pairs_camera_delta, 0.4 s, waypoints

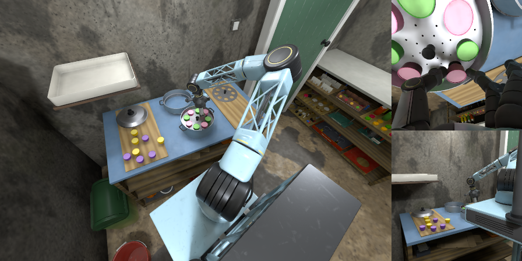R 61 -143 1130, 23 49 84, 10 -87 48, 41, tips 0 -34 176, 30 110 167, 0 30 178, -30 116 164. Camera 925, 0 -61 -80

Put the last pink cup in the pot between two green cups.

position x=+0 y=+6 z=+8 grip=+3 thumb thumb_x=+0 thumb_y=-2 thumb_z=+0 index index_x=+0 index_y=+0 index_z=+0 middle middle_x=+0 middle_y=+2 middle_z=+0 ring ring_x=+0 ring_y=+0 ring_z=+0
